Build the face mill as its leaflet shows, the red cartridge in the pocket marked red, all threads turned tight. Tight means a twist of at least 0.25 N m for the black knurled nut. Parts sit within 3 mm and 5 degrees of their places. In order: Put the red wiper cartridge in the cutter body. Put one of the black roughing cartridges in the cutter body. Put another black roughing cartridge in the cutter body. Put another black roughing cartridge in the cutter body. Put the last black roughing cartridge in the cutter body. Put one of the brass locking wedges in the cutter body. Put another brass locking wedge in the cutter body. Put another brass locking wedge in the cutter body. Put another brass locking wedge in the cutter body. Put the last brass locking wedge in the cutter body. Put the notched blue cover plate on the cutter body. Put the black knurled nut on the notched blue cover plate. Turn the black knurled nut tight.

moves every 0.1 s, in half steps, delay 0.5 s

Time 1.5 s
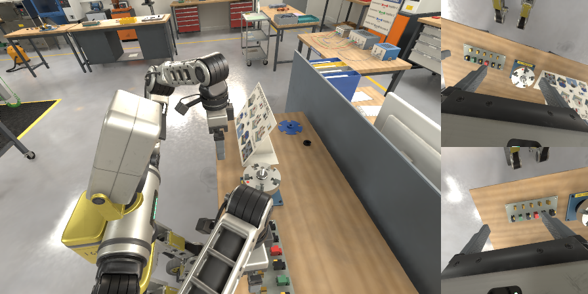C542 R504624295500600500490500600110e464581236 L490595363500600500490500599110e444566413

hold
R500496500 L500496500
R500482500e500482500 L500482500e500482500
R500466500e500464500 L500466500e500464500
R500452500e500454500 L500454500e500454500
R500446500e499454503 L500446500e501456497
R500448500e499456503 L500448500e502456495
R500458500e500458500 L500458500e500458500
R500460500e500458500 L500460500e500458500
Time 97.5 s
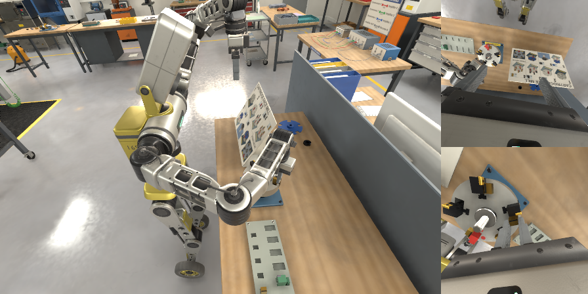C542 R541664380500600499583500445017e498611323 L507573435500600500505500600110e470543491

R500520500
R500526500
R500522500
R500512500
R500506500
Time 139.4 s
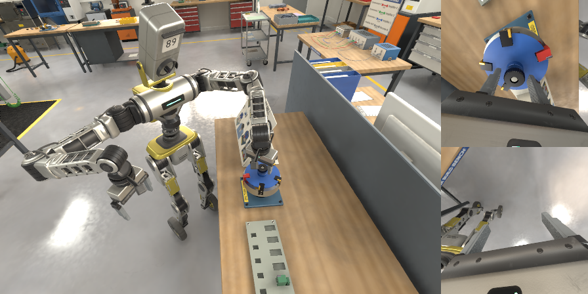C542 R417645349500600500460500408110e348606364 L530660393510599511419502559056e525595457

L502500499498500501460
L500500500499500498500
L500500500499504498500
L500500500500524500500
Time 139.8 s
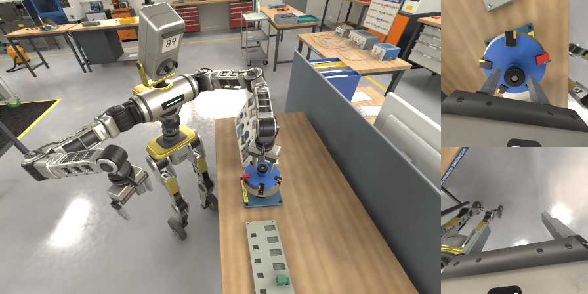C542 R417645349500600500460500408110e348606364 L530660393501600501413500549054e529594463

L500500500500548500500
L500500500500578500500
L500500500500602500500e502506499
L500500500500612500500
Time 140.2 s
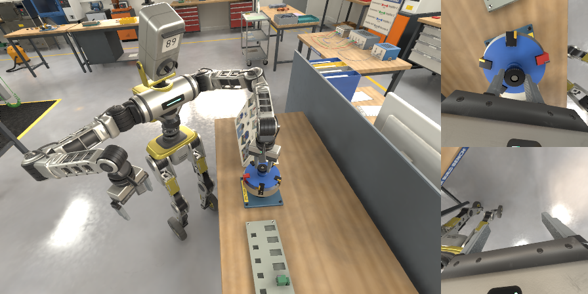C542 R417645349500600500460500408110e348606364 L530660393500600500412500548041e530595464

L500500500500614500500
L500500500500614500500e501506502
L500500500500614500500
L500500500500614500500
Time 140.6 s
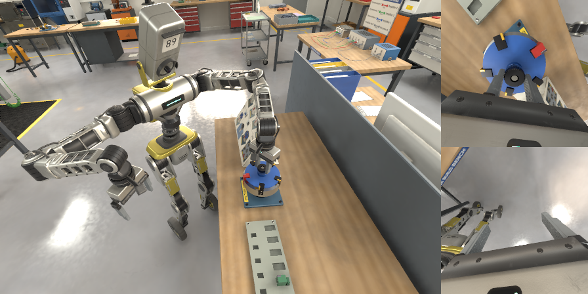C542 R417645349500600500460500408110e348606364 L530660393500600500440500580041e530596464

L500500500500614500500e501504502
L501500502500614500500
L501500502500616500500
L501500502500616500500e502504504
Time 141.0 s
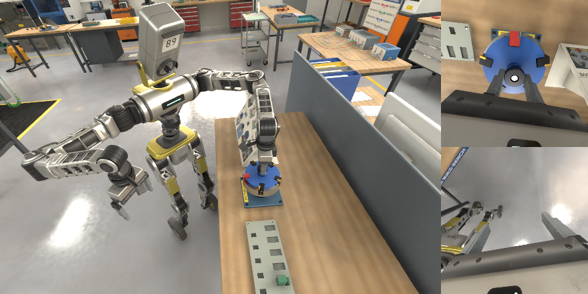C542 R417646349500600500460500408110e348606364 L530660393500600500519500598041e530598465

L501500502500614500500
L501500502500614500500
L501500502500614500500
L501500502500614500500e501502502
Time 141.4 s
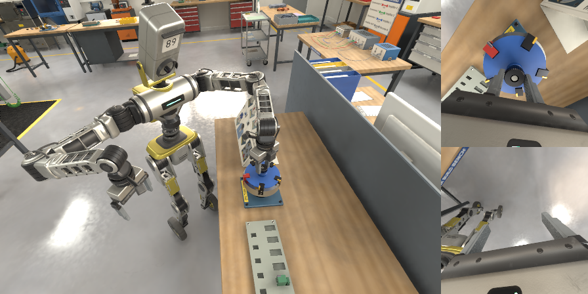C542 R417645349500600500460500408110e348606364 L530660393500600500586500552041e531599465

L501500502500614500500
L503500501500614500500
L503500501500614500500e500502500
L503500501500614500500
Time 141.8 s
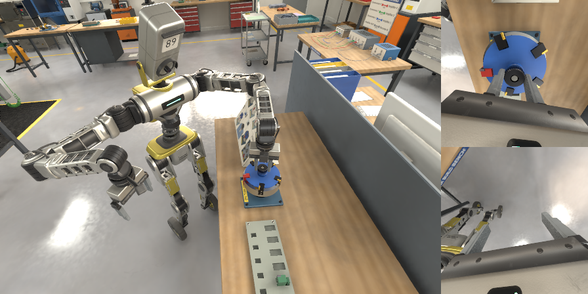C542 R417645349500600500460500408110e348606364 L530660393500600500596500471041e531601465

L503500501499616498500
L503500501499616498500e502502504
L503500501500614500500
L503500501500614500500
